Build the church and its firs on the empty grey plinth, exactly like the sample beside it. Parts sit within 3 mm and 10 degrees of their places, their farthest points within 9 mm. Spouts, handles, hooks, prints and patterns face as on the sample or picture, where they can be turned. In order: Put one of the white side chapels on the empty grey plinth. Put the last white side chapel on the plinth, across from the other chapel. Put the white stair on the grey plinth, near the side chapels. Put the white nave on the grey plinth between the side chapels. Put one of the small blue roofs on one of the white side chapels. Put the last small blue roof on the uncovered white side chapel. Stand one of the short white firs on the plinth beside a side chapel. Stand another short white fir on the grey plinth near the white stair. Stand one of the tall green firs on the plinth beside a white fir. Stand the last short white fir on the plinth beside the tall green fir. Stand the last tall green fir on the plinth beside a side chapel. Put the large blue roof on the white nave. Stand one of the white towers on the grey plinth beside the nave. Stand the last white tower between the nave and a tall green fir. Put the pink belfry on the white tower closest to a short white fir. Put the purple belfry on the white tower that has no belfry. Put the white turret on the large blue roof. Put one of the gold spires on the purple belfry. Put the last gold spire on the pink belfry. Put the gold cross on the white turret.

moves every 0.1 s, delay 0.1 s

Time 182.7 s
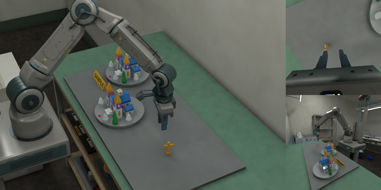C538 R519774557500600501476499597033e451672588

R508523488500502499500
R503518495
R500510499
R499504499
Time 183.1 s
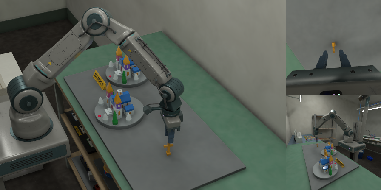C538 R524783551500600501479499598033e459678584

hold
hold
R500508499
R499515499500501500500
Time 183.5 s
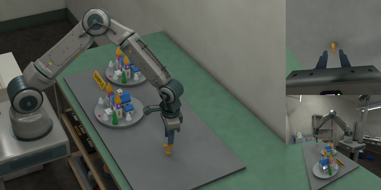C538 R524784551501600501479499598033e459679584

R499524498
R500528498500501500500
R500530498e510517510
R500528499e509516510
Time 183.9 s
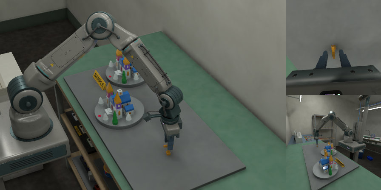C538 R524793551500600501480499598033e463683584

R499522499e506513509
R499515498
R499508499
hold
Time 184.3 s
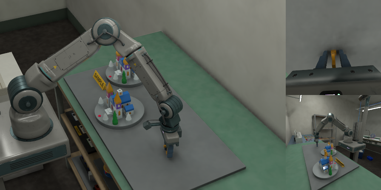C538 R524802551500600501480499598033e467688584

hold
hold
R500501499500500500467
hold
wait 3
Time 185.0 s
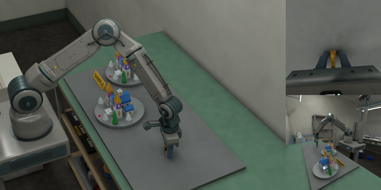C538 R524803552501600501480500598024e467688584

hold
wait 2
R500496498
R499488499500501500500
R496477503501504500500
